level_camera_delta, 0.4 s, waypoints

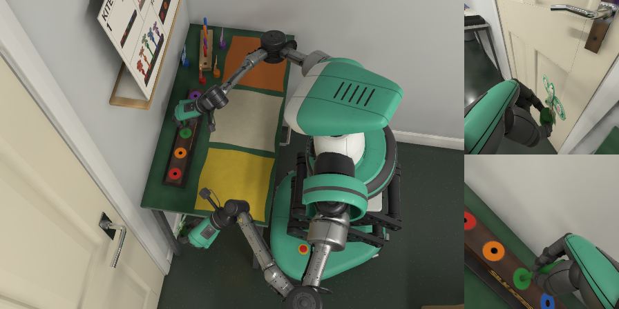R -204 1438 839, -12 99 9, -99 -12 -2, 0, tips 17 39 124, 24 49 124, 6 57 126, -10 43 56, -22 42 51. L -181 1410 430, -54 78 30, 49 1 87, 11, tips 15 -29 124, 15 -65 125, 6 -45 62, -10 -43 56, -22 -42 51. Base. Camera 2293, -2 89 45, 100 2 0

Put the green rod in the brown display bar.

R500496500500500500500t500510496i499498500m500491496r500499500l501500501 L500499500499499499489t501488497i502513497m500500500r500500500l500500500 B500500500
